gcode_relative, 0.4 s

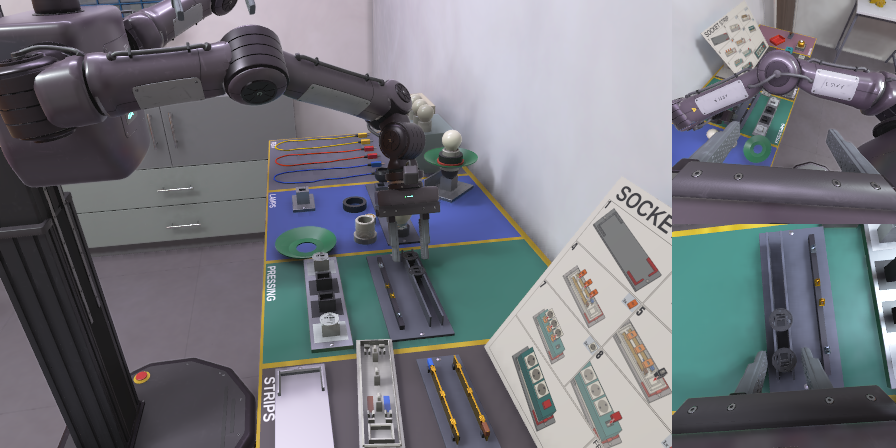R 619 -209 850, -2 -42 -91, -100 4 0, 43. L 319 -26 1271, 17 -75 -64, -97 -22 0, 110. Base. Camera 396 -962 1347, 10 87 -48, 99 -14 -5

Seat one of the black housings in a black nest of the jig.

T1 G91 G1 X-0.3 Y0.5 Z-0.1 A0.0 B0.0 C0.0 S27.1
